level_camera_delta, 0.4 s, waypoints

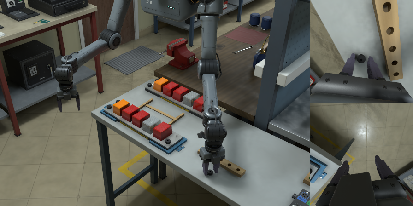R -450 1092 1564, 0 100 0, -99 0 -16, 80. L 225 1132 1148, -1 100 0, 96 0 29, 38. Base. Camera 1154, -1 56 83, 100 1 0

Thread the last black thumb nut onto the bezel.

R500499500 L500506500499501500482 B500500500
